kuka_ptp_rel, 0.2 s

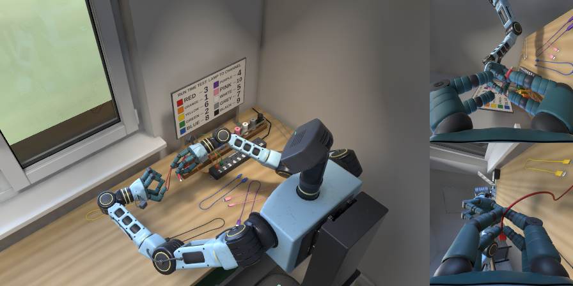R joints 46 0 -36 80 77 -61 126, 536 162 243, 11 95 -29, 13 -30 -95, 0, tips 18 -3 132, 19 8 132, -19 9 132, -19 -7 131. L joints 44 35 -12 58 129 -111 -68, 500 235 257, -23 -97 1, -17 3 -99, 21, tips 19 19 109, 19 -18 109, -19 -18 109, -19 18 109. Torso joints 677. Base. Camera -286 624 1294, 56 -44 -70, -64 -77 -2

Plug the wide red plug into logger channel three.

R: PTP_REL {A1 5.47, A2 1.51, A3 -5.39, A4 0.79, A5 -9.20, A6 -2.32, A7 0.27}
L: PTP_REL {A1 0.91, A2 0.01, A3 -2.48, A4 1.30, A5 -2.01, A6 -0.72, A7 -2.40}
L: GRIP(21.0)
